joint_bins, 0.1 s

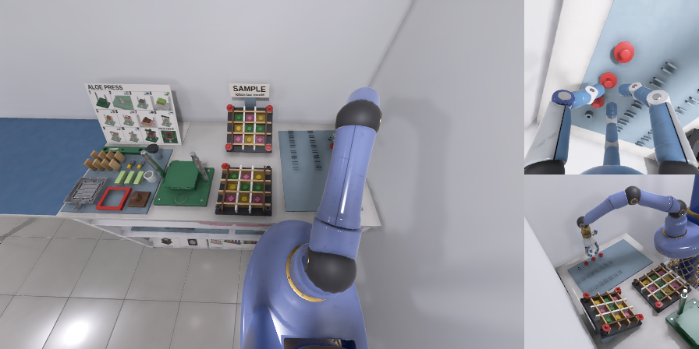R joints 10 53 -22 68 19 62 -122, 603 -216 85, 0 0 -100, 1 100 0, 25, tips 0 -21 146, 18 10 146, -18 10 146. Torso joints 523. Base. Head 1 57. Camera 10 152 734, 54 1 -84, 2 -100 0

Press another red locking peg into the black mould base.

129 130 129 128 128 126 127 46 128 128 128 128 128 128 128 128 128 128 128 128 128 128 128
